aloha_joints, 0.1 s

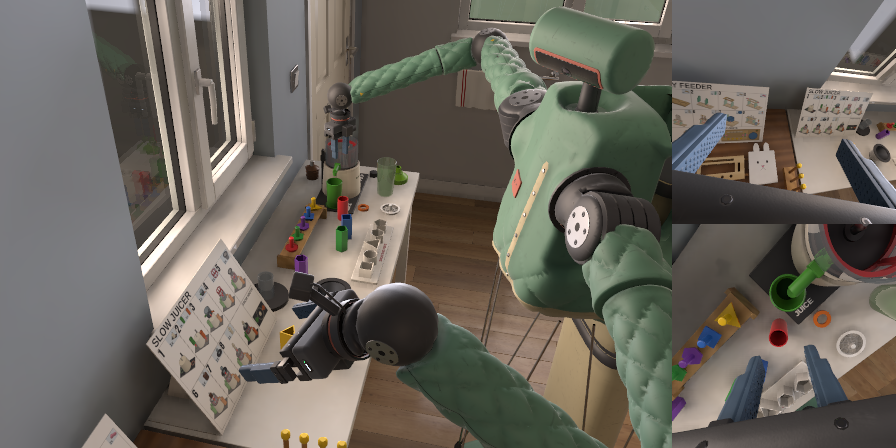R joints 71 98 -90 101 -91 71 50, 510 -800 250, 0 0 -100, -74 -67 0, 41. L joints 10 74 22 114 -79 72 -6, 662 546 656, 66 -49 -57, -54 -84 10, 110. Torso joints 860. Base. Camera 614 1144 1230, -4 -83 -55, -100 4 1
[0.180, 1.295, 0.388, 1.995, -1.382, 1.249, -0.104, 1.00, 1.243, 1.714, -1.571, 1.756, -1.585, 1.243, 0.875, 0.37, 0.860, 0.000, 0.000, 0.000]

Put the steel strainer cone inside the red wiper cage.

[0.179, 1.294, 0.389, 1.995, -1.382, 1.250, -0.104, 1.00, 1.221, 1.702, -1.553, 1.854, -1.618, 1.234, 0.921, 0.37, 0.860, 0.000, 0.000, 0.000]
